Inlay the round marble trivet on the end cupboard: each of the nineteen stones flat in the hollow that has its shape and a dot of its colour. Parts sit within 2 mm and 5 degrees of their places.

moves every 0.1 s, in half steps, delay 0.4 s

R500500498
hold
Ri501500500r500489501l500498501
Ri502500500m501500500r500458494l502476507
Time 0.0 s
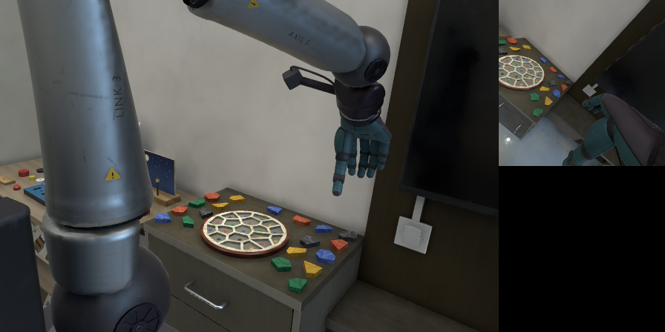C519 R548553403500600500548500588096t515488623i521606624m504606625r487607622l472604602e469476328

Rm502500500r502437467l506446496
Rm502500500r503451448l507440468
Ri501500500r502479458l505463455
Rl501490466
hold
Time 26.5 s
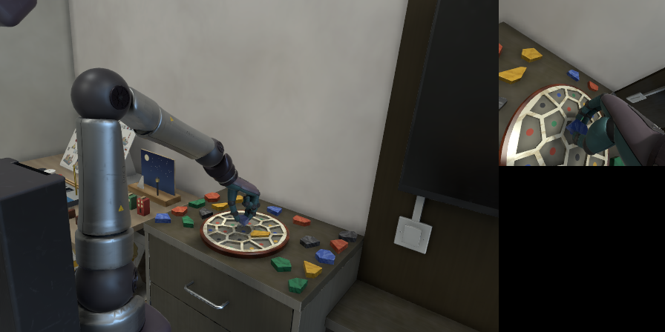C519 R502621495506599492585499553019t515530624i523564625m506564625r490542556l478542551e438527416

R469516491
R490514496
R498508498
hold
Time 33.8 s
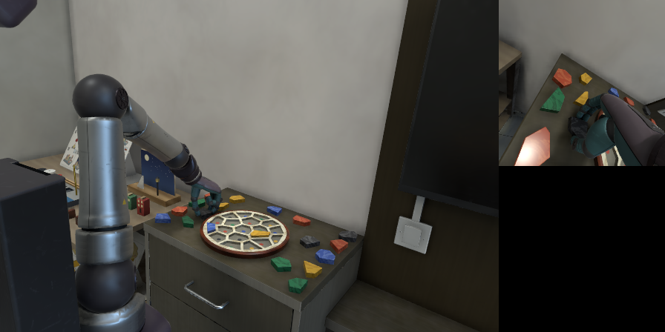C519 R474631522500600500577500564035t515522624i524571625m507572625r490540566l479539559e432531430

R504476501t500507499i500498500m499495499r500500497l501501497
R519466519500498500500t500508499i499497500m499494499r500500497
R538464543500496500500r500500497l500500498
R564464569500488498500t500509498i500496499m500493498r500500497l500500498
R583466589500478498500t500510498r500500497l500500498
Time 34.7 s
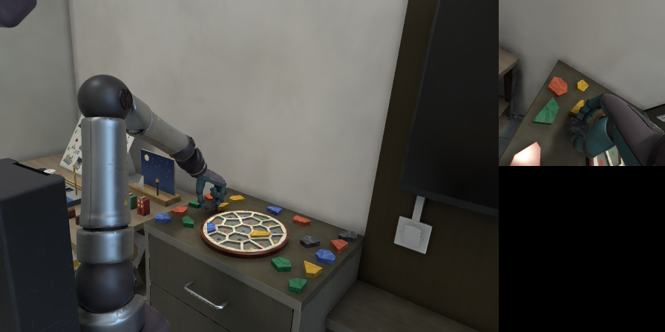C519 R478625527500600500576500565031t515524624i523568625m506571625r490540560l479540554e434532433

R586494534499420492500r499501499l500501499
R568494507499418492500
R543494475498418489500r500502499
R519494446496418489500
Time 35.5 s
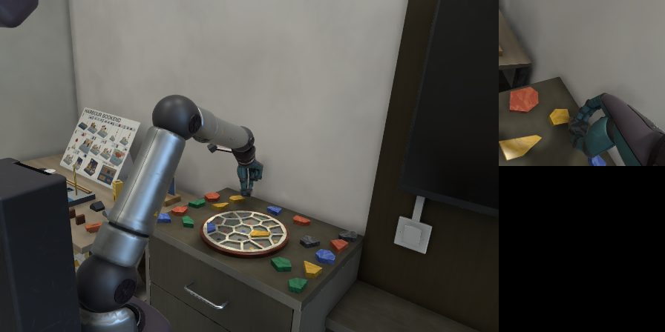C519 R507621547509600499517500599030t515524624i523567625m506571625r490542556l478542551e468540442

R434502384496468497500
R441506405496482499500
R459514439
R477518466
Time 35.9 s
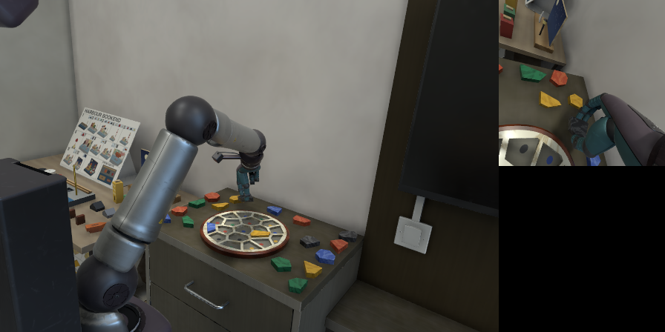C519 R504620531515599500475503597030t515524624i523567625m506571625r490543556l478542551e475537428

R492516487
hold
hold
hold
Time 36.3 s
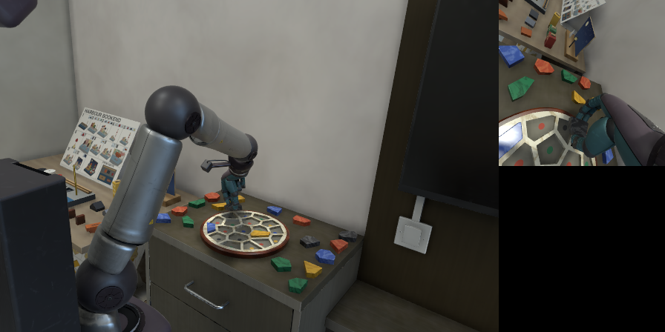C519 R495621515516599501461505592030t515524624i523567625m506571625r490543556l478542551e469532416

hold
R496504497502494498500
R494508497505490497500
R496512497504490499500t500514497m500492498
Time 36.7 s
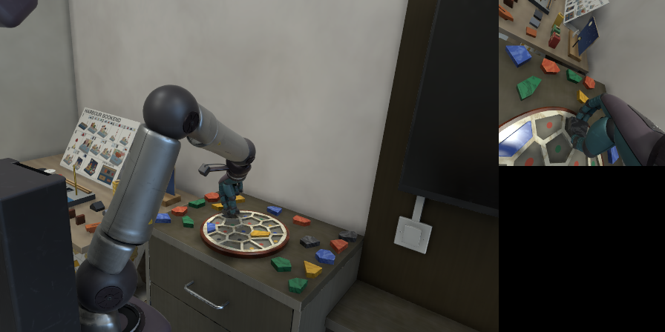C519 R494623514516599500461506592030t515524624i523567625m506571625r490543556l478542551e469532416

R498510498
R496508497502498500500
R494504499
R494504497501500506500
R496502497500500514500
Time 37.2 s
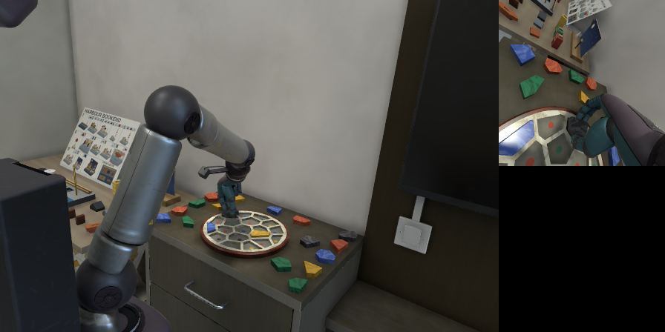C519 R493624514517599502457505590030t515524624i523567625m507571625r490543556l478542551e470532416

R502504498500500522500
R504504499500500526500
R504504499500500522500
hold
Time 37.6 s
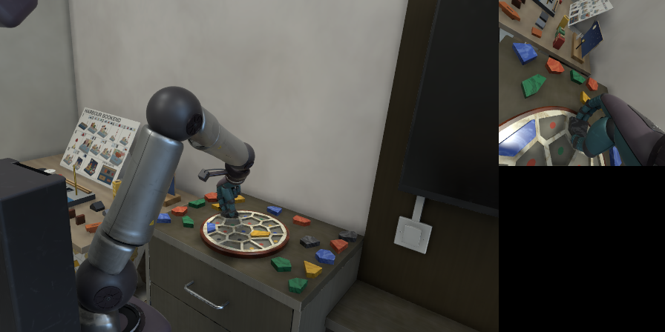C519 R493625514516599503457504590030t515524624i523567625m507571625r490543556l478542551e471532416

hold
hold
hold
R498498500t501507499i500497500m500496499
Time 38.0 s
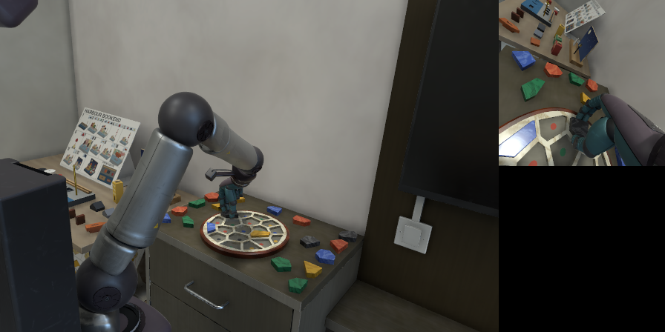C519 R493626514503600503457499590030t514524624i523567625m507570625r490543556l478542551e476535416

Rt500501500i500500501m500499500
R498496498t500498500i500502500m500502500
R498494498t500497500i500505500m500505500
R500480498t500494500i500508500m500508500r500499502l500499501
R503468505t501494500i500508500m500505500r500497503l501497503
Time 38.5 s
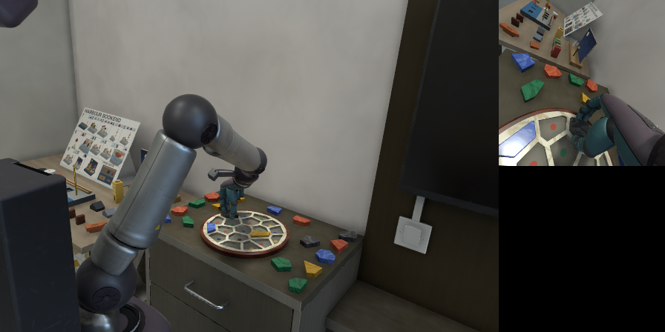C519 R493626514501600503457497590030t514523624i523567625m507570625r490543556l478542551e477535416

R513464533t501496500r500498506l501498505
R523470569498500500500r500499504
R530480602l500500502
R531488623498502502500r500500502l500500502
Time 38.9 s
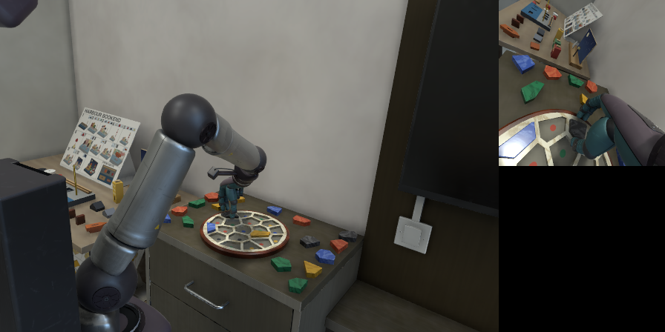C519 R493625514501600503456497590042t514518625i523573625m507577626r490542557l478541551e477535416

R527494632
R520498635498504500500m499500500r500500502l500500502
R510506625498504500500r500500502l500500502
R499514607498504500500r500500502
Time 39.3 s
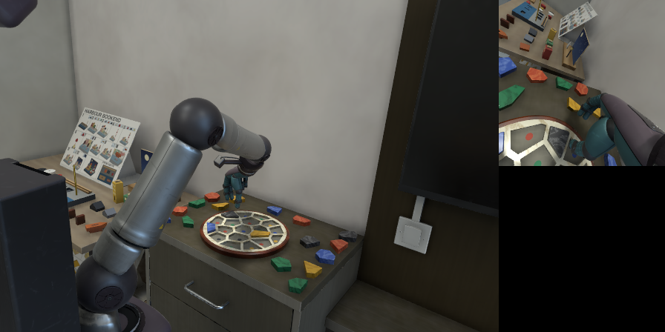C519 R497620525501600502456498590047t515516624i523577625m507578625r490541562l479539556e480538422

R491526567r500500502l501500502
R489530533
R490524509
hold
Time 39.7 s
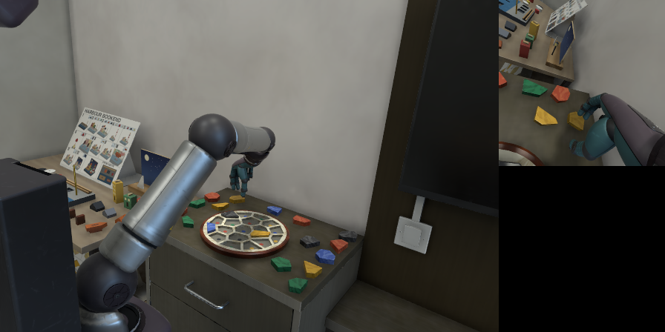C519 R500620546500600500458500591047t515516624i523577625m506578625r490540564l478539558e485548439

hold
hold
hold
R500514498
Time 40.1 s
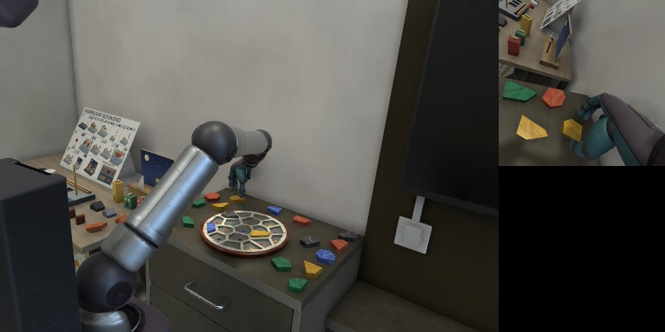C519 R498625553500600500459500591047t515516624i523577625m506578625r490540566l479539560e486554447

R498526498
R498532498
R498526498
hold
hold
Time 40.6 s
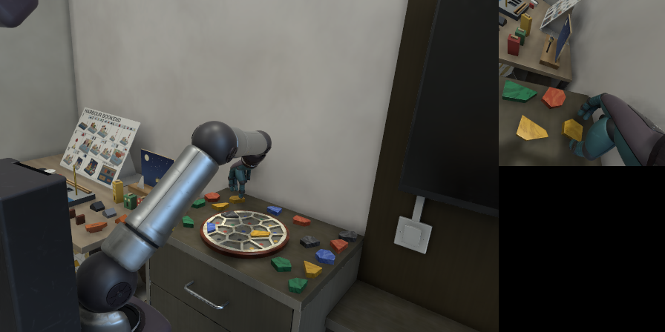C519 R498626553500600500459500591047t515516624i523577625m506578625r490540566l479539560e486554447

R500502498
hold
hold
hold
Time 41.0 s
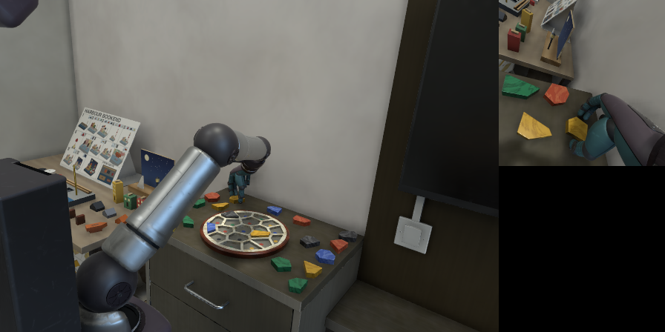C519 R498630553500600500459500591047t515516624i523577625m506578625r490540566l479539560e487555448

Rt500512500i500489500m500489500
Rt500505499i500499500m500498499l500500499
Rt500503500i500497500m500496500
Rt500504500i500495500m500495500
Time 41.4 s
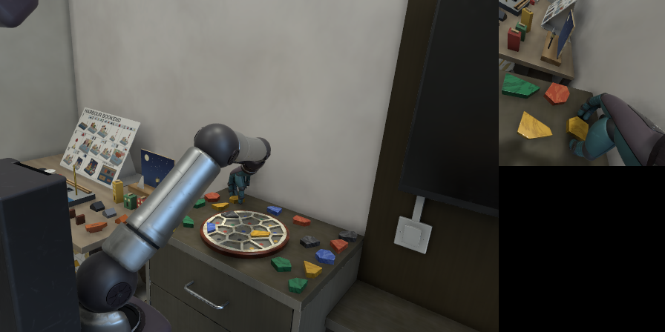C519 R498631553500600500459500591047t515516624i523577625m506578625r490540566l479539560e487555448

Rt500503500i500495500m500496500
Rt500504500i500495500m500495500
Rt500505499i500498499m500498499
Rt501511498i500496499m500496498r500500497l500500498
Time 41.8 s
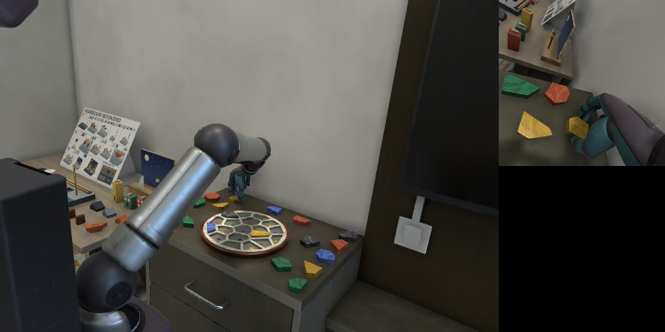C519 R498631553500600500459500591036t515522624i523572625m506572625r490540566l479539559e487555448

Rt501516496i499494498m500494497
Rr500500497l501500497
R498492498i499492498m500493498r500500497
R498482498m500492498l501501498
R507466497r500500497l500500498
R519450495
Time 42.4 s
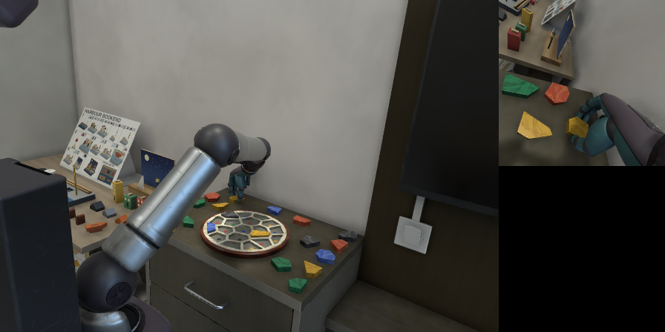C519 R498631553500600500459500591030t515524624i524569625m506569625r490540564l479539558e487555448

R540444476503500496500t502514497r499500497l500500498
R566452446505498495500
R579466414508496491500
R585482390508496491500r500501498l500501499
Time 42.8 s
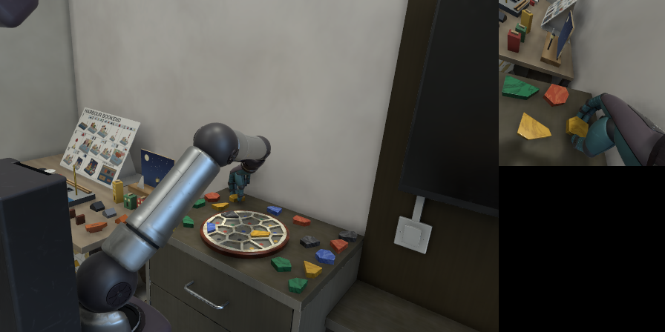C519 R498629553500600500459500591030t515524624i524569625m506569625r491540561l479540555e487554447

R581492378508496491500
R574498370508496491500
R564500367508496491500r500502499l500501499
R555500365506496491500
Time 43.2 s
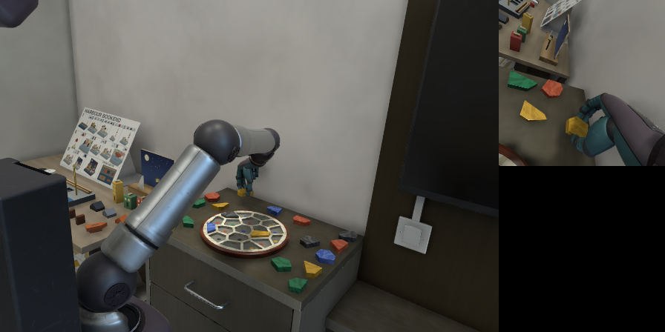C519 R507621547503600503458499591030t516524624i524569625m506568625r490540558l479540553e488551441

R541500373505496493500
R524502390503496494500
R509508418
R502516452
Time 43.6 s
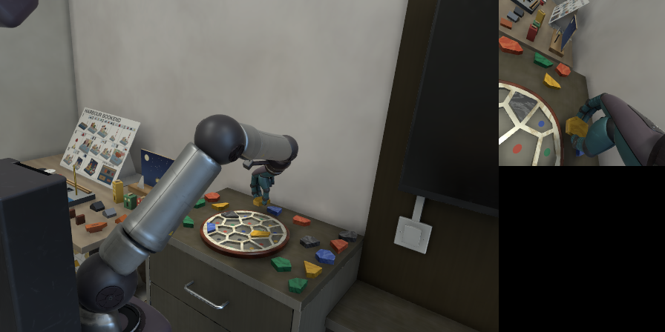C519 R520620527508599507456497590030t516524624i524569625m506568625r490542557l478541552e490545425

R499516480500500500500
R499512494
hold
hold
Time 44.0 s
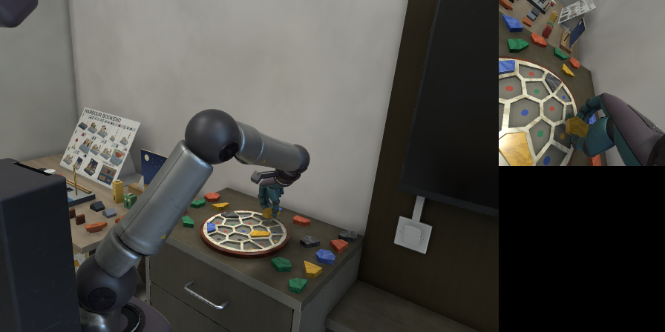C519 R525621508511599510454496589030t516524624i524569625m506568625r490543556l478541551e488541412

hold
hold
hold
hold
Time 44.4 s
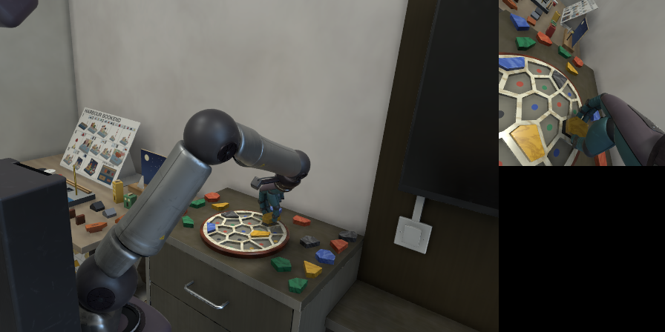C519 R525623506511599510454496589030t516524624i524569625m506568625r490543556l478541551e488540411

R498498500
Rt500515497m500493498
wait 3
R498500500491500505500
R498502500480500509500
R498504502473500514500
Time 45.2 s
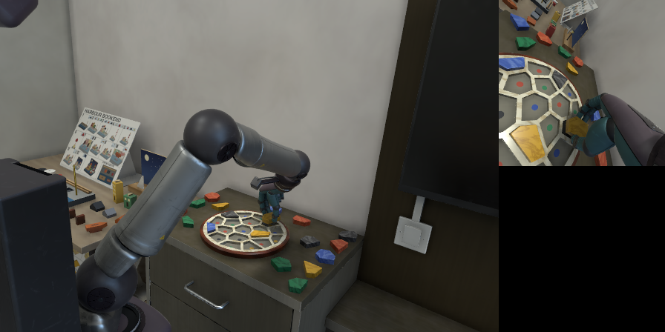C519 R525623506511599510454496589030t515524625i524569625m507569625r490543556l478541551e488540411

R500504502471500516500
R500504502469500517500
R500504502471498516500
R500506502478498511500
